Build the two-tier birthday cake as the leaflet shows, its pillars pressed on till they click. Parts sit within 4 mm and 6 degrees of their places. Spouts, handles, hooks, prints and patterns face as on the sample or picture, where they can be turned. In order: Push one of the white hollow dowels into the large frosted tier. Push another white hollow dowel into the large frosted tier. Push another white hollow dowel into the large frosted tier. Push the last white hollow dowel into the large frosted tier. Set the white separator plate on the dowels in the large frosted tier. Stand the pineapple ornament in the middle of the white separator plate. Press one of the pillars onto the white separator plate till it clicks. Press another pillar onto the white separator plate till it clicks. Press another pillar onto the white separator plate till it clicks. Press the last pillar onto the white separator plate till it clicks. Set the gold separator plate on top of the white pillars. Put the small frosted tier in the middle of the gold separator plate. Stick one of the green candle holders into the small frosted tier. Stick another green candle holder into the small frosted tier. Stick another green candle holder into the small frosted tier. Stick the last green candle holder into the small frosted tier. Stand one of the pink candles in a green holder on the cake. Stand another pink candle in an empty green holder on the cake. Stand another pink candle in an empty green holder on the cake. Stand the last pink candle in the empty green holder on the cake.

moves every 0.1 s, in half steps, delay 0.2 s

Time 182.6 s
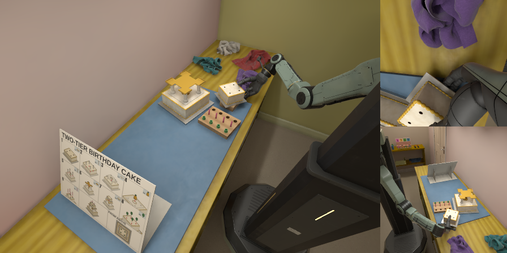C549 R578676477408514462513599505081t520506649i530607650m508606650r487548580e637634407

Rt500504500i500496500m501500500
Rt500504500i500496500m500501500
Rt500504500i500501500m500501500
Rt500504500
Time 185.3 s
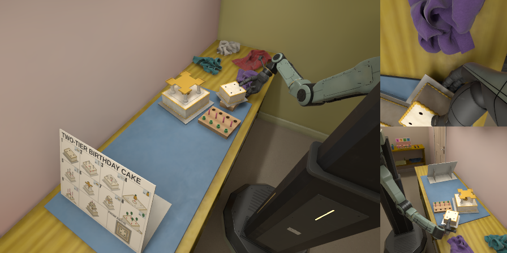C549 R581677480408513462512599505061t519522648i531602650m508602650r487551568e638632410

hold
hold
Rt501505500i500496500m500496500r500501500
Rt500502500i500499500m500499500
Rt500499500i500501500m500501500r500499500
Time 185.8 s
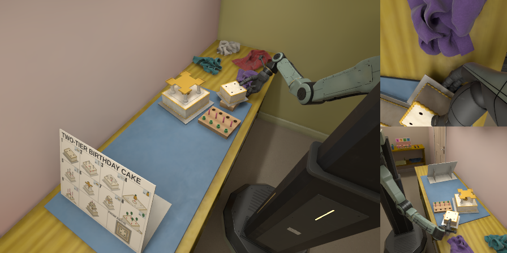C549 R581676481408514462513599505061t519522648i531602650m509602650r487551568e638631411

Rr500499500
Rt500499500i500501500
Rt500499500m500501500
Rt500497500i500503500m500503500
Rt500490500i500507500m500507500r500499503
Rt500487500i500507500r500499506
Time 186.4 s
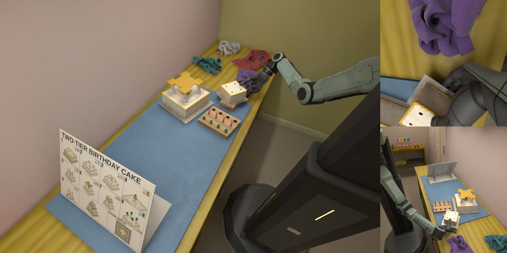C549 R581676481408514462513599505065t519520649i531604650m509604650r487550568e638631411

Rt500489500i500503500m500503500r500498509
Ri500499500m500499500r500499507
Ri500498500m500498500r500500505
R499500498i500498500m500497500r500500503
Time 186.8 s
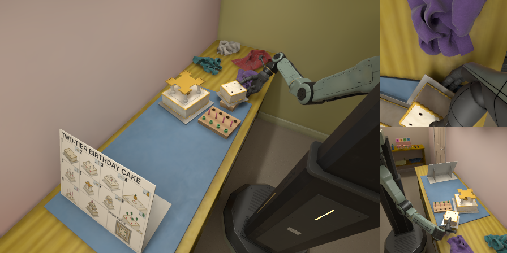C549 R581676481408514462513599505084t519508649i531611650m509611650r487549574e638631411

R489500493500498500500i500497500
R479500489501496502500
R472502489501494502500
R474502488501494502500
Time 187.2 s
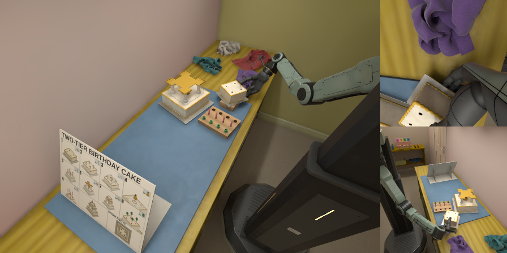C549 R581676480408514462513599505084t519506649i531609650m509608650r487548579e638631411

R479500490498496501500
R486500492498496501500
R492498496
hold
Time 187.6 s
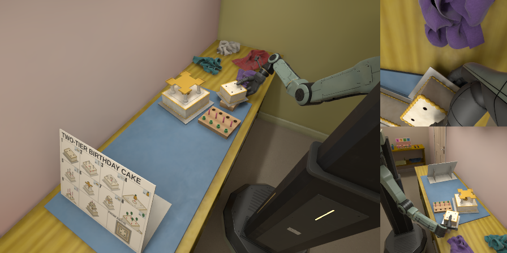C549 R575677477410513458511599505082t519506649i531607650m509608650r487548579e636631411

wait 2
Rt500503500i500497500m500497500
Rt500505500i500496500m500495500
Ri500496500m500495500
Rt500505500i500496500m500495500
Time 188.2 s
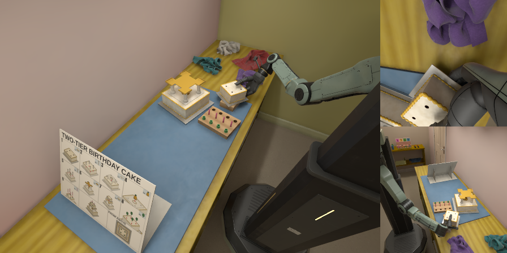C549 R574676477411512457511599506081t519506649i531606650m509607650r487548579e635631411

Rt500504500i500496500m500499500
Rt500504500i500501500
Rt500504500
Rt500504500
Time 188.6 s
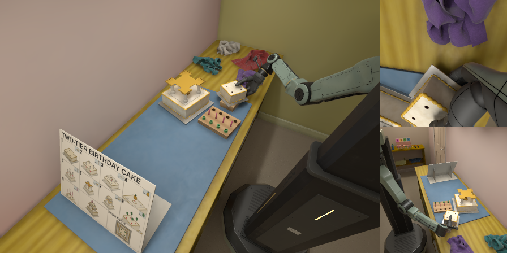C549 R574677477411512457511599505071t519512649i531602650m509602650r487548579e635631411

Rt500504500
Rt500503500
Rt500503500
Rt500503500
hold
Rt500503500i500498500m499497500
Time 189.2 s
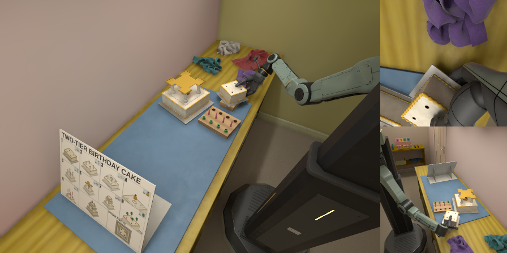C549 R574676477410512457511599506065t520519649i531604650m509603650r487548579e635631411

Rt501512498i499493500m499492499r500501497
Rt501522496i499488500m499487498r500500496
Rt501523495i499488499m500487497
Rt501523495i499487499m500485497r500500497
Ri499487499r500500497
Rr500500497
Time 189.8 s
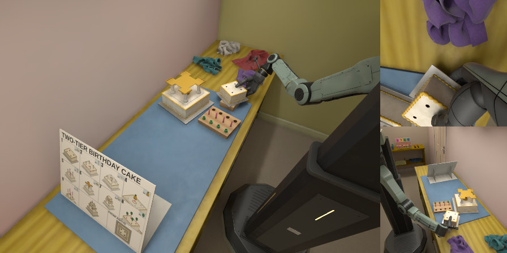C549 R574677477410512457511599505058t520524648i530601650m508601650r487548575e635631411

R502494499499500503500r500501497
R504492501498500507500r500501497
R505490502495500510500
R505490502492500514500r500501497
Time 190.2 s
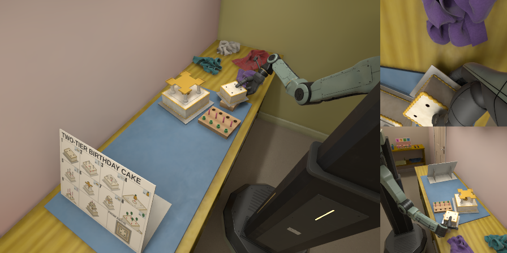C549 R574676477410510457509599505056t520525648i530600650m508600650r487549571e635631411

R505486502493500515500
R505478502495500515500
R505474502495500510500t501520496r500502499
R504478501496500508500
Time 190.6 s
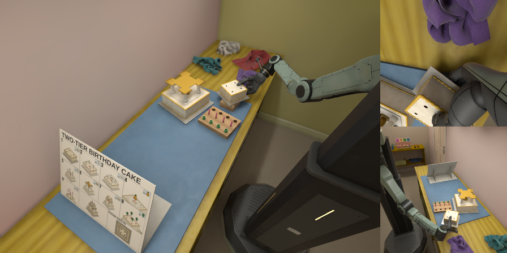C549 R575673478410499457499600500056t519525648i530600650m508600650r487550568e637629413

R502486499498500505500
hold
R500496500499500503500
hold
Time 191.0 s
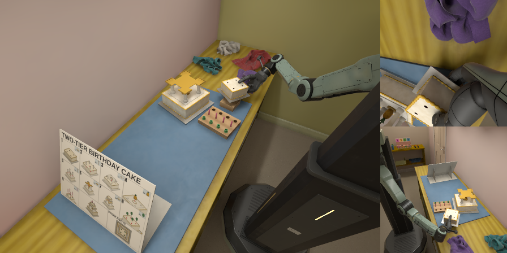C549 R576670478410495457495600498056t519525648i530600650m508600650r487552567e638628414

hold
R499486498501504502500
R499472498501508502500
R501458496498512501500
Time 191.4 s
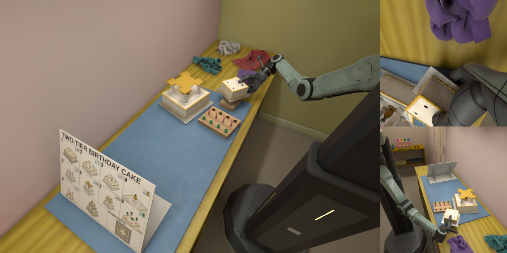C549 R576669478410494457494600498055t519526648i530600650m508600650r487552567e638628415

R499446498498516501500
R497438499499518503500
R496434499499520503500
R494436500499522503500
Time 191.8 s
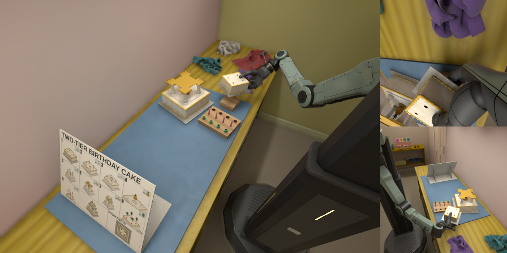C549 R575659478406494467495600498055t519525648i530600650m508600650r487552567e639633408

R492440501501522502500
R492448501501522502500
R492450501499522504500
R492456503499522504500
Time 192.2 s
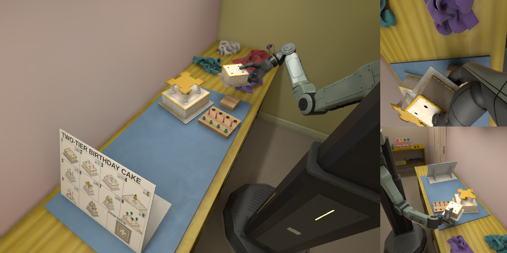C549 R574646479401495484495600499055t519525648i530600650m508600650r487552567e639638401

R491462503499520503500
R492470501499520503500
R494474500501520502500
R496482499501516502500
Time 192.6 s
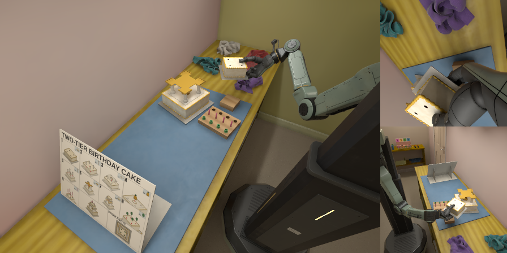C549 R572638480400494498494600500055t519525648i530600650m508600650r487552567e639640396

R496488499501514502500
R497494499501510502500
R499496498501508502500
R499496498
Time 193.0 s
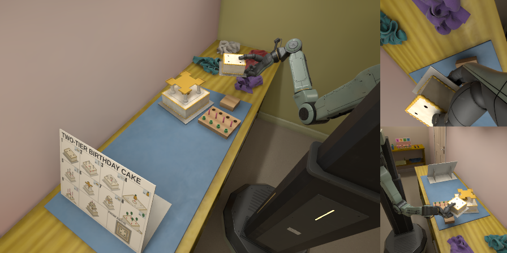C549 R571634481401494513494600501055t519525648i530600650m508600650r487552567e638643392

R499496498501502502500
R500496500501502502500
hold
hold
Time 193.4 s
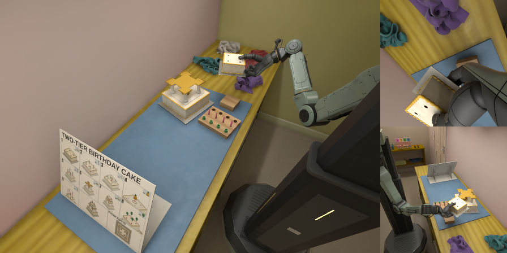C549 R571634481401494516494600501055t519525648i530600650m508600650r487552567e638643390

hold
B497500500
B490500500
B479500500
Rt500519496 B468500500
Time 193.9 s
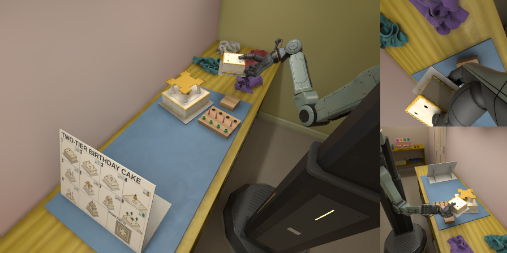C549 R571634481402494516494600501055t519525648i530600650m508600650r487552567e638643389

B458500500
B451500501
B446500501
B444500501
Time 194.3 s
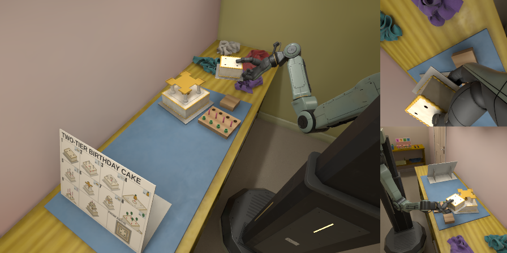C549 R564634470402493516494600501055t519525648i530600650m508600650r487552567e631643378

B444500500
B446500500
B451500500
B457500501
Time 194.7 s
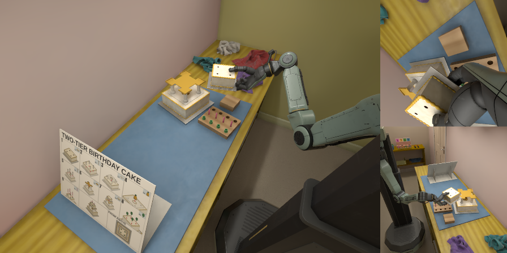C549 R552634448402494516494600501056t519525648i530600650m508600650r487552567e619643357

B465500501
B475500500
B487500500
R503500503
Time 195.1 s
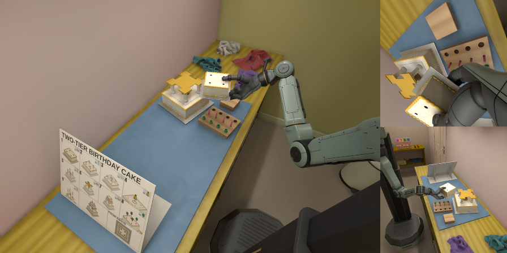C549 R542634430402494516494600501056t519525648i530600650m508600650r487552567e610643340

hold
hold
hold
hold
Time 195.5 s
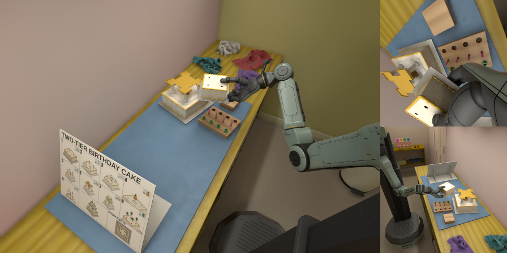C549 R541634428402494516494600501056t519525648i530600650m508600650r487552567e608643337

hold
hold
hold
hold
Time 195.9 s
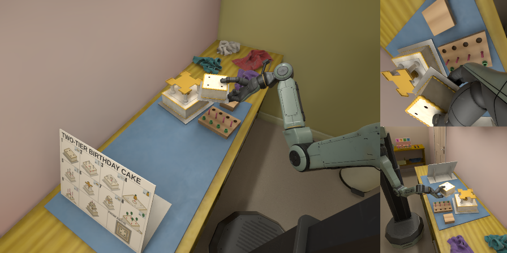C549 R540634428401494516494600501056t519525648i530600650m508600650r487552567e608643337

hold
R499492498500504500500
R498488501500508500500
R494486502501512502500
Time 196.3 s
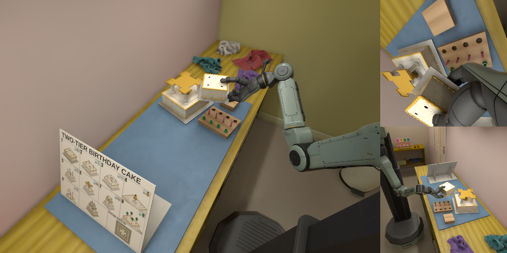C549 R540634428401494516494600501056t519525648i530600650m508600650r487552567e608643337

R489484504501514502500
R478484510500516500500
R468486518500518500500
R459490528498522501500t502519496
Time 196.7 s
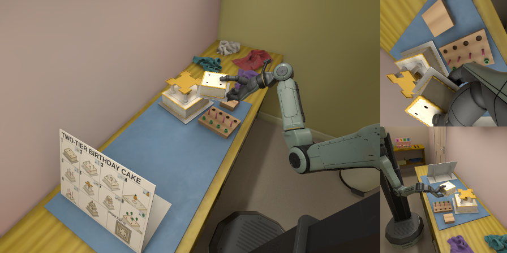C549 R539632429403494524494600502056t519525648i530600650m508600650r487552567e607644335

R450494533498524501500
R445498535500524500500
R444502538500524500500
R444506538500524500500
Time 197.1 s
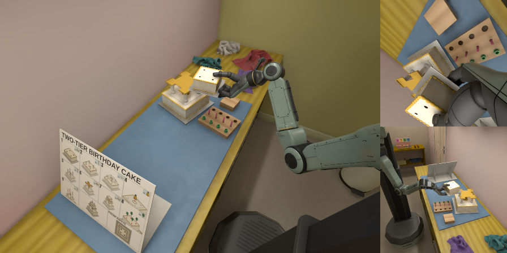C549 R532630435407495537495600501056t519525648i530600650m508600650r487552567e603643336

R444510538498524501500
R448512534497524499500
R453512530499522498500
R465514521500518500500
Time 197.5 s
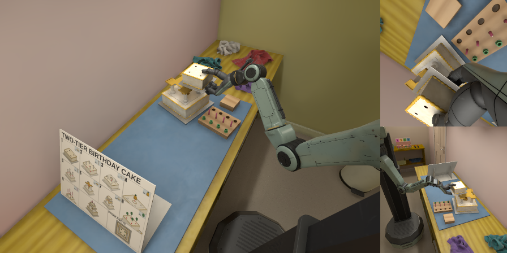C549 R518632445417496555496600501056t519525648i530600650m508600650r487552567e595641338

R476512515500516500500
R486510509500512500500
R491506505500510500500
R494502502
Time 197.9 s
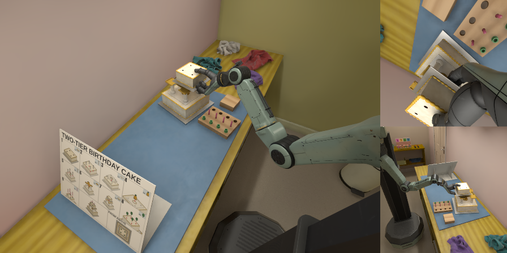C549 R510635451425497566497600501056t519525648i530600650m508600650r487552567e589639340

R496502501500504500500
hold
hold
hold
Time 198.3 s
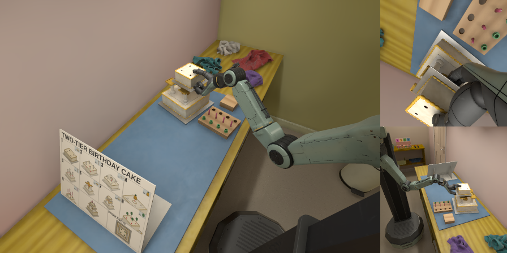C549 R508637452429498570498600501056t519525648i530600650m508600650r487552567e588639340

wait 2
R501496497
hold
R501496497
hold
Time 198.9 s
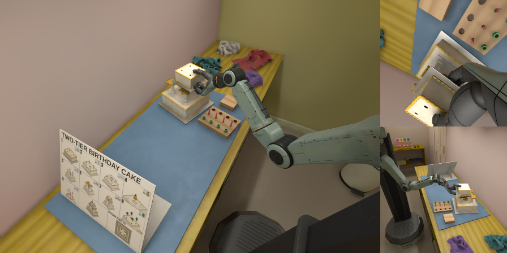C549 R509637452429498570498600501056t519525648i530600650m508600650r487552567e588639339

hold
R500504500500500500500
R499510503499500498500
R499512503
R499510503501500497500
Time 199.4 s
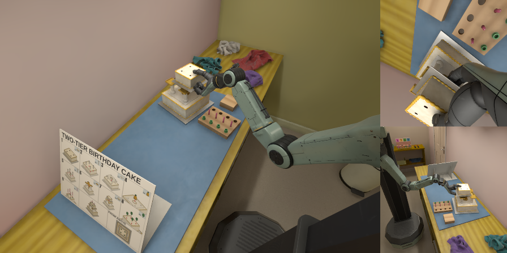C549 R509638452429499570499600500056t519525648i530600650m508600650r487552567e587639339

R500510500
R501508497500500500500
R501508497
R502506499
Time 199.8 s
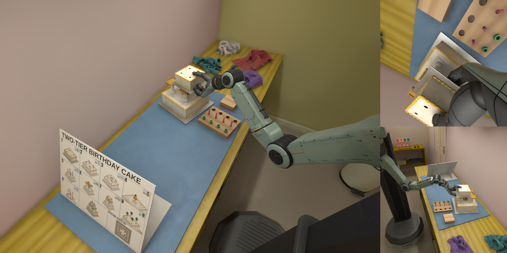C549 R508640453429500570500600500056t519525648i530600650m508600650r487552567e587639340

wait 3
R499500498t501510499i500494500m500493500
Rt500499500i500499500m500499500
Ri500501500m500501500
hold
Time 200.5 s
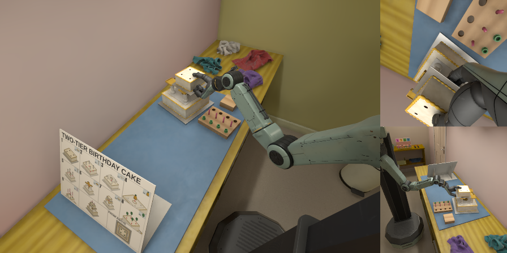C549 R508642452429500570500600500056t519525648i530600650m508600650r487552567e587639339

Rt500501500i500501500m500501500
Rt500501500
Rt500497500i500504500m500504500r500500501
Rt500487500i500508500m500508500r500498505
Rt501484500r500499506
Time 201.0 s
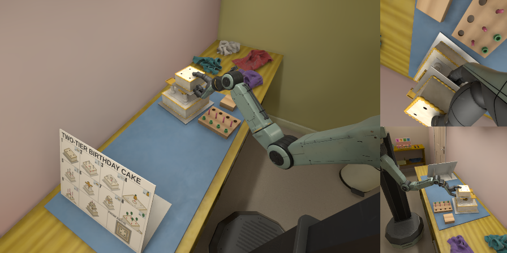C549 R508642452429500570500600500063t519521648i531603650m508603650r487552567e587639339

Rt501489500i500502500m500502500r500498505
Rt500497500i500498500m500498500r500496506
Ri500497500m500497500r500497507
Rt500501500i500497500m500497500r500499507
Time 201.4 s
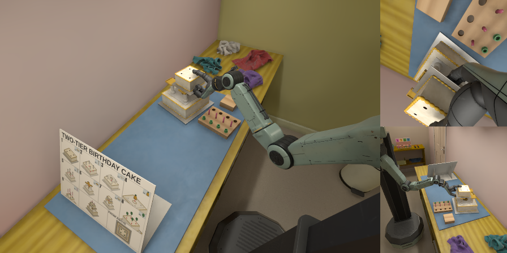C549 R508642452429500570500600500084t520507648i531610650m508610650r487550572e587639339

Ri500497500m500497500r500501506
R507506495r499502506
R517510483i500498500r499503505
R526512473i500499500m500499500r499503505
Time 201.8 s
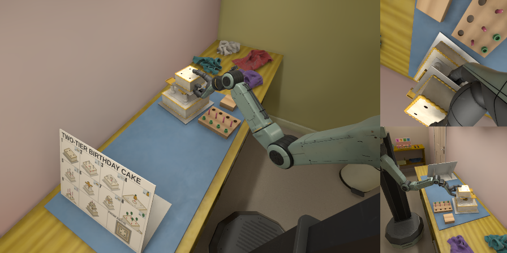C549 R508641452429500570500600500080t519507648i531606650m508606650r487546579e587639339

R531508469r500502501
R530508472500500500500r500500497
R523516477497500497500r500499496
R515526484493500492500r500499497
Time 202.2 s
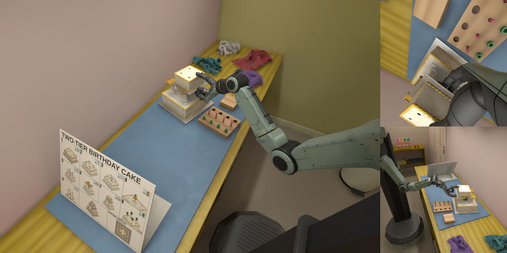C549 R513643447429500570500600500078t519508648i531605650m508605650r486549584e591642334

R507534491490500489500
R503534497490500489500
R499526503491500493500
R494516507494500496500
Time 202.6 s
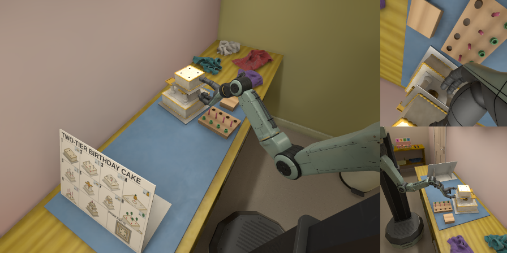C549 R517649443429508570505600495078t519508648i531605650m508605650r486548580e593643332

R487506511
R484502514499500498500
R483500517
R483498519
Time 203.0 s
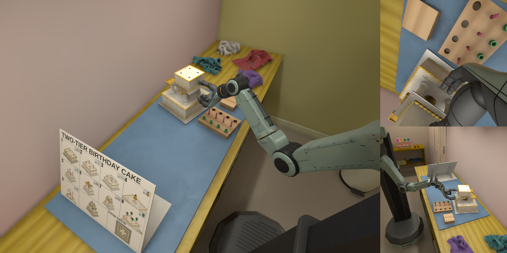C549 R516653445430513570509599491078t519508648i531605650m508605650r486548580e591642334

R485498516
R486500514
R486500514
R490500512
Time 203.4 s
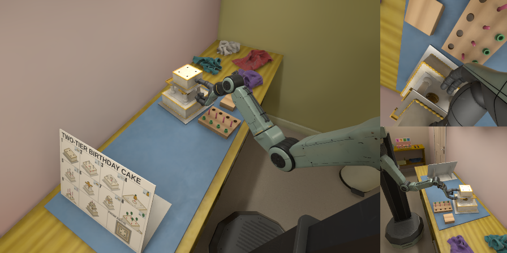C549 R512653448430513570510599491078t519508648i531605650m508605650r486548580e588640338

R491500510
R494498507
hold
hold
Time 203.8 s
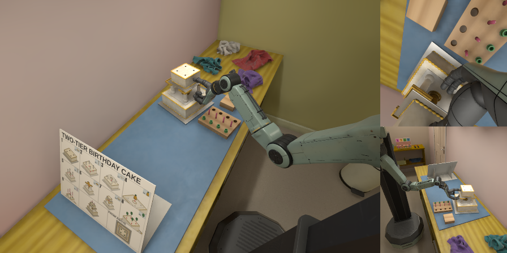C549 R510653451430514570510599491078t519508648i531605650m508605650r486548580e587638340

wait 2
R500502500
hold
R500502500
hold
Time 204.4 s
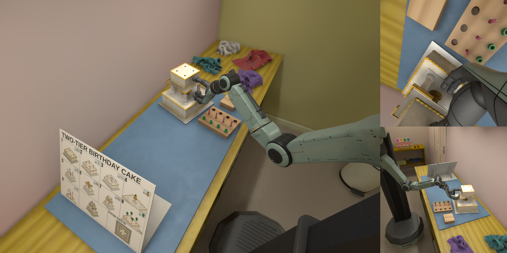C549 R509653451430514570510599490078t519508648i531605650m508605650r486548580e586638341

hold
hold
R512500487t500504500i500496500m500496500
R526500473t500508500i500493500m500493500
R536500464t500511500i500491500m500490500
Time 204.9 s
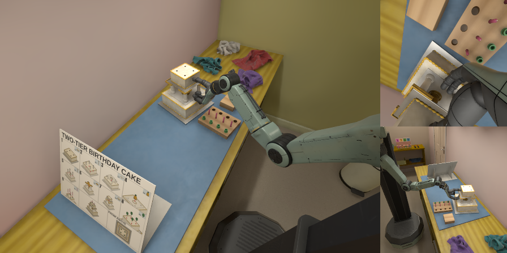C549 R510653451430514570510599491078t519508648i530605650m508605650r486548580e586638341

R538498463t500511500i500490500m500490500
R526500478505494496500t500510500i500489500m500489500
R511500494509488490500t500509500i500489500m500489500
R503500501510486488500t500509500i500489500m500489500
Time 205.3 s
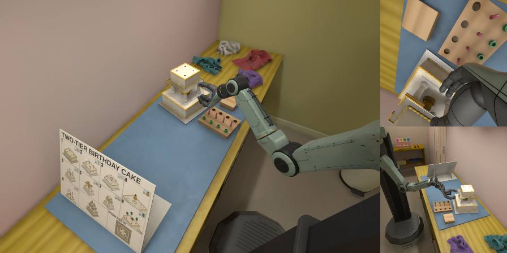C549 R516653444430514570510599490057t520518649i530595650m508594650r486548580e591642334

R502500499512486485500t500509500i500495500m500495500
R502498499512484485500t500502500i500495500m500496500
R503498497512482487500t500503500
R504498499513482484500m500498499r500500499
